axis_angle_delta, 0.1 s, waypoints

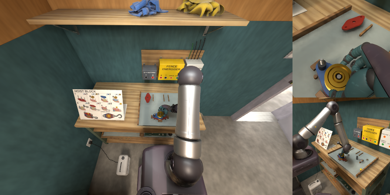R 467 37 80, -23 41 -88, 91 41 -5, 33, tips 15 14 124, 15 80 125, 7 45 62, -10 43 56, -22 41 51. Base. Camera 19 156 865, 63 2 -78, 3 -100 0

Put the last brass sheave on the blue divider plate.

position: 0.0 0.0 -0.9; rotation: 0.55 -0.83 0.05 0.2; gripper: 1.8; thumb: 0.2 2.4 -0.4; index: 0.3 -2.4 -0.5; middle: 0.0 0.0 0.0; ring: 0.0 0.0 0.0; little: 0.1 -0.1 0.1
base: 0.0 0.0 0.0
